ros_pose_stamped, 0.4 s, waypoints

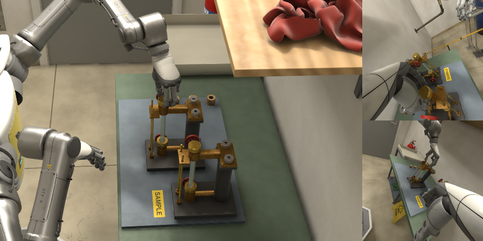R 313 -260 298, 0 0 -100, 79 61 0, 104, tips 9 -10 133, 25 112 135, 7 113 135, -11 113 131. L 586 44 280, 1 1 -100, -39 92 1, 31, tips 15 -26 134, 26 -73 136, 7 -73 135, -11 -47 60. Base. Camera 385 -1311 1472, 14 72 -68, 99 -14 5
right_pose: {position: {x: 0.3126, y: -0.2603, z: 0.2975}, orientation: {x: -0.443, y: -0.896, z: 0.000, w: 0.000}}
right_gripper: {position: 0.1037}
right_thumb: {thumb_x: 0.0088, thumb_y: -0.0100, thumb_z: 0.1331}
right_index: {index_x: 0.0249, index_y: 0.1123, index_z: 0.1349}
right_middle: {middle_x: 0.0065, middle_y: 0.1127, middle_z: 0.1353}
right_ring: {ring_x: -0.0114, ring_y: 0.1131, ring_z: 0.1313}
left_pose: {position: {x: 0.5855, y: 0.0445, z: 0.2804}, orientation: {x: -0.197, y: 0.980, z: 0.005, w: 0.008}}
left_gripper: {position: 0.0307}
left_thumb: {thumb_x: 0.0146, thumb_y: -0.0264, thumb_z: 0.1340}
left_index: {index_x: 0.0262, index_y: -0.0734, index_z: 0.1358}
left_middle: {middle_x: 0.0067, middle_y: -0.0731, middle_z: 0.1353}
left_ring: {ring_x: -0.0107, ring_y: -0.0468, ring_z: 0.0603}
base: {forward: 0.0000, left: 0.0000, turn_left: 0.000}

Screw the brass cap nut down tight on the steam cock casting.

right_pose: {position: {x: 0.3126, y: -0.2603, z: 0.2976}, orientation: {x: -0.443, y: -0.896, z: 0.000, w: 0.000}}
right_thumb: {thumb_x: 0.0088, thumb_y: -0.0099, thumb_z: 0.1331}
right_index: {index_x: 0.0249, index_y: 0.1122, index_z: 0.1349}
left_pose: {position: {x: 0.5851, y: 0.0444, z: 0.2805}, orientation: {x: 0.214, y: 0.977, z: 0.002, w: 0.003}}
left_gripper: {position: 0.0156}
left_thumb: {thumb_x: 0.0146, thumb_y: -0.0374, thumb_z: 0.1320}
left_index: {index_x: 0.0248, index_y: -0.0667, index_z: 0.1344}
left_middle: {middle_x: 0.0067, middle_y: -0.0668, middle_z: 0.1332}
base: {forward: -0.0001, left: 0.0001, turn_left: 0.001}
